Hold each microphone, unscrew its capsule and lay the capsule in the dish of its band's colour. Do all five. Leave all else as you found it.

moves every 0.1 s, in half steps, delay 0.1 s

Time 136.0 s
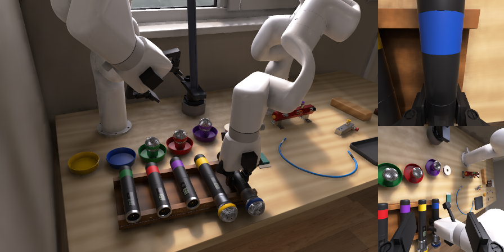C532 R491575414544568558573435520072e457509479 L540640402502600503596497529035e598530474

L500472502
R500500502 L495442503
R502500502502500500500 L485402508494504501500
R502502502502502500500 L474384520490508500500
R502502502502502502500 L467390527476520498500
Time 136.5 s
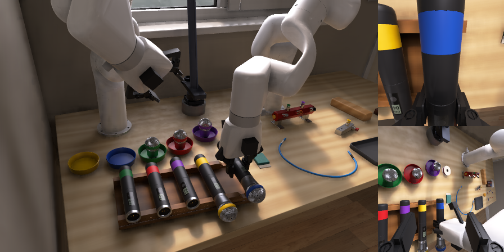C532 R491575414544568559573435520072e457509479 L539627404502600501596498527035e598526479

L464416532464532496500
L460442542458540495500
R500502502500502500500 L456448543455540492500
L453462551455538488500
R502502502502502502500 L448472556454538486500
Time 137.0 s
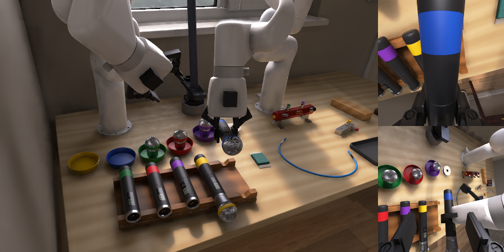C532 R491575415545568558574435518072e457509479 L529608413502595468600497499035e593511502

Re510504502 L445478560454538484500
R502502502502502502500 L443484563454534482500
L440488565457532479500
R500502502 L443492563461528477500
L453492553470518483500
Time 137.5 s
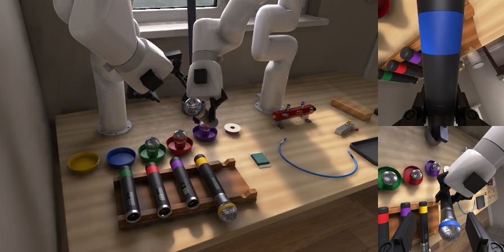C532 R491576415544568559575436516072e459509479 L514604429500574433593476473035e585507522

R500500502500502502500 L465494539483510491500
R500500500 L480496521
hold
hold
hold
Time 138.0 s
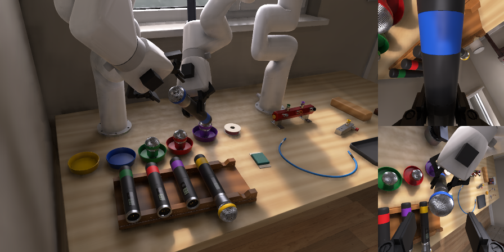C532 R491576415544568558576437516072e460509480 L508603436500567426590467470035e584507525

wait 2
R508514512
R518528523
R527540535
R527540535
R523534530
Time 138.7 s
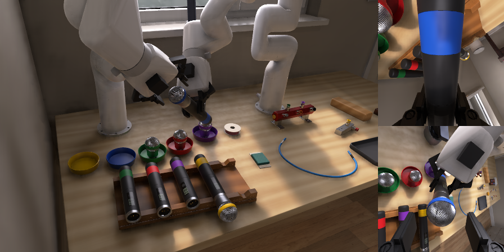C532 R494580419544568558576437516072e463511483 L508603436500567426590467470035e584507525

R515524519
R505510507
hold
R500500500
hold
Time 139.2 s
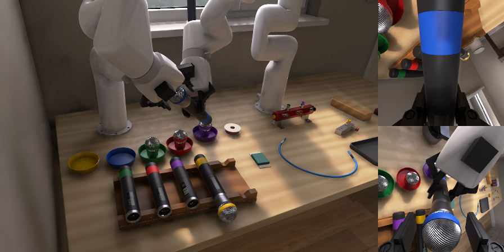C532 R498586424544568558576437516072e466512487 L508603436500567426590467470035e584507525

hold
R500500500500500498460
R500500500500500498460
R500500500500500500460
hold
R500500500500500500460
R500500500500500500460
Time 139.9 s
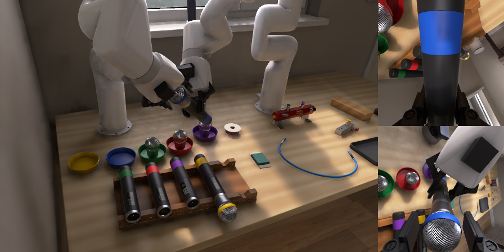C532 R498586424545568558576437516061e466512487 L508603436500567426590467470035e584507525

R500500500500500500460
R500500500500500500490
R500500500500500500490
R500500500500500500490
R500500500488482486500
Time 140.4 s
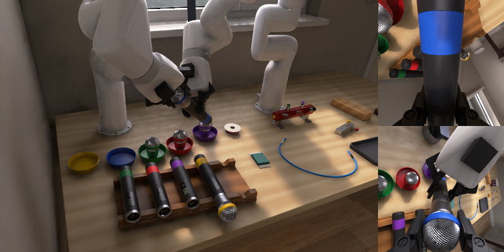C532 R498586424545568558576436516047e466512487 L508603436500567426590467470035e584507525

R500500500467450458500
R500500500450424435500e468488495
R498500500444414426500e468488495
R500500500442412425500e472490495
R500500500444414426500e474492496
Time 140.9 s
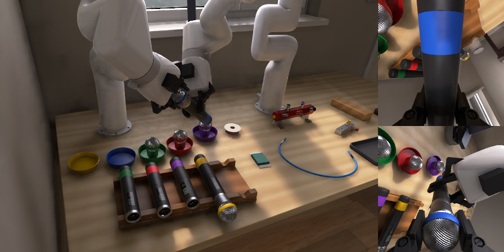C532 R498585424545568558530427561047e460510486 L508603436500567426590467470035e584507525

R500500500444414426500
R500500500444414426500
R500500500444414426500
R500500500444416426500
R500500500442414425500
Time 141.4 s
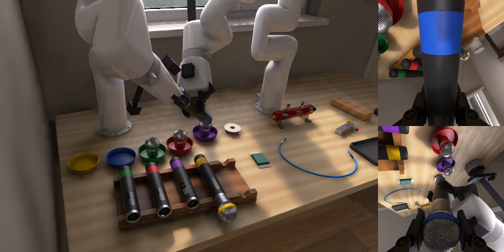C532 R498585424544568559437477574047e454508485 L508603436500567426590467470035e584507525

R500500500442414425500
R500500500444414426500e494498501
R500500500444416426500
R500500500444414426500
R500500500444414426500
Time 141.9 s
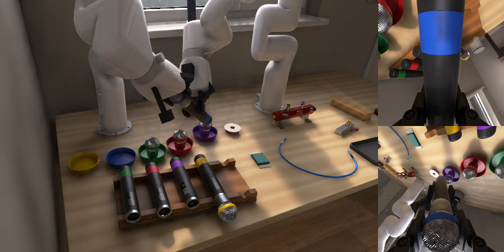C532 R498585424544568559415553503047e451507484 L508603436500567426589467470035e584507525

R500500500444416426500
R500498500444414426500
R498498500444414426500 L500500500500498502500
R498498500444414426500
R498498498444414426500
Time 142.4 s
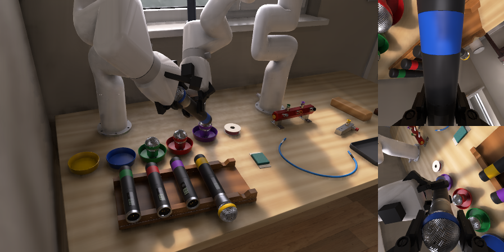C532 R498585424544568558489569428047e447507484 L508603436500567426590467470035e584507525

R498498498444414426500
R496498497444414426500
R496496497444414426500e499500496
R497496495457432442500e501500496
R499496496477464470500
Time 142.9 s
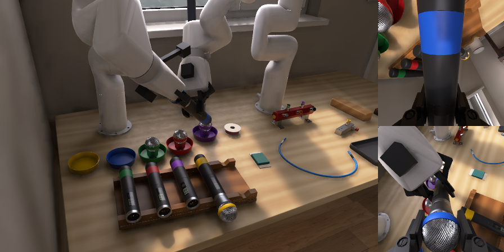C532 R497585423544568558575507435047e446507483 L508603436500567426590467470035e584507524

R498498498
R498498498
hold
R498498498502502500510
R500500500504506503500
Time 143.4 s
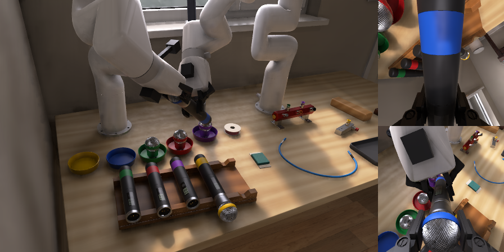C532 R498585423544568558585490448047e446507483 L508603436500567426590467470035e584507524

R500502500508514512500
R502502502527540535500
R502502502545566558500
R502500500555582570500
R500500500556586574500
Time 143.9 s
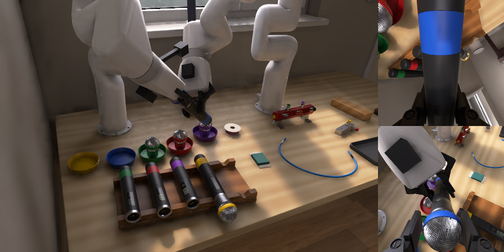C532 R498585424545568558568517428057e446507483 L508603436500567426590468471035e584507524

R500500500556588574500
R500500502556586574500
R500500500556586574500e512502502
R500500500556586574500e514502502
R500500500556586574500e514502502 L500498500
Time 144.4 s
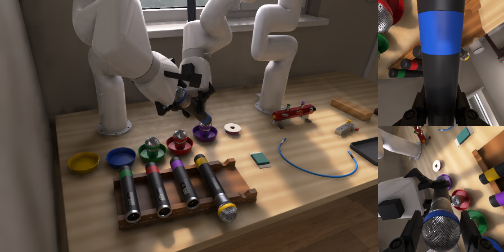C532 R498585424545568558476572435057e448507484 L508603436500567426590468471035e584507524

R498500500557586572500
R502500500556586574500
R500500500556586574500
R500500500557586572500
R500498498556586574500
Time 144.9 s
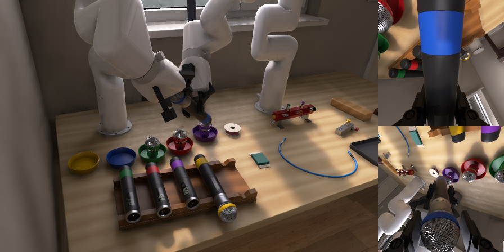C532 R498585424544568559412545515057e451507484 L508603436500567426590468471035e584507524

R500500500556586574500e518504503
R500500500556584574500e521506506
R500500500557586572500
R502500500556586574500
R500500500556586574500
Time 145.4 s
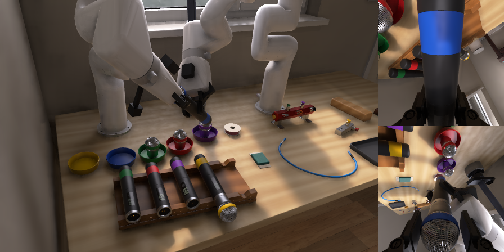C532 R498585424545568559448467578057e455508485 L508603436500567426590468471035e584507524

R500500500556584574500e526508504
R498500500556586574500
R500500500557584572500
R500500500556588574500
R502500500553580570500e538514504
